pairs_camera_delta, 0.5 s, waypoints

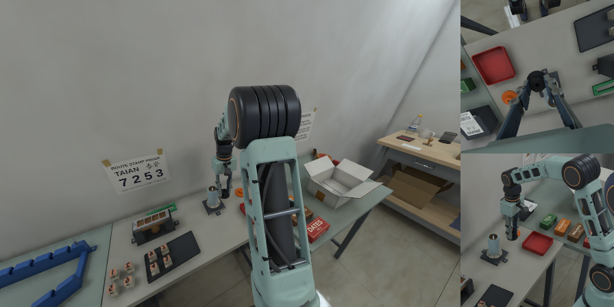R -28 173 721, -1 87 50, -90 21 -39, 32. Base. Camera 1541, 0 -86 -50

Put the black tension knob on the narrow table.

position x=+39 y=+107 z=+16 rotation rx=-0.1 ry=-2.8 rz=-1.9 grip=-32
